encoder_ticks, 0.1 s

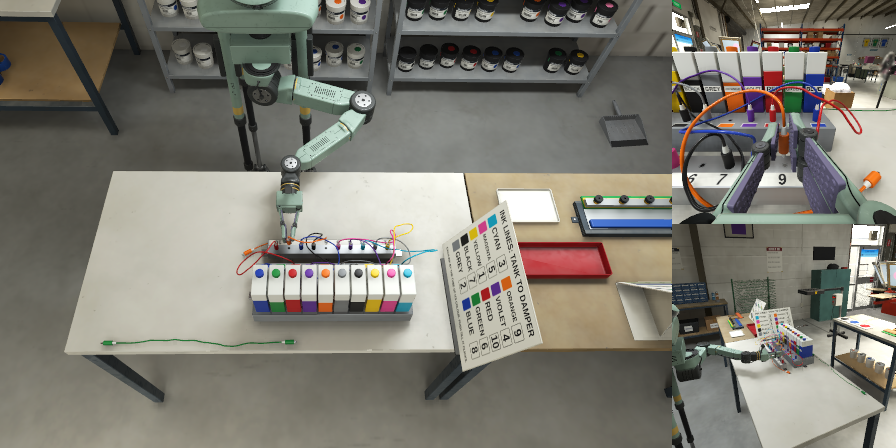R joints -82 86 96 132 0 -49 93, 813 91 97, 99 -2 -11, -2 -100 0, 12. Torso joints 610. Base. Camera 1559 178 1434, -51 4 -86, 3 100 3
1117,3026,3140,3545,2052,1492,3109,12,610,0,0,2048

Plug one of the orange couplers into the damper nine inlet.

1122,3008,3155,3539,2076,1492,3108,0,610,0,0,2048
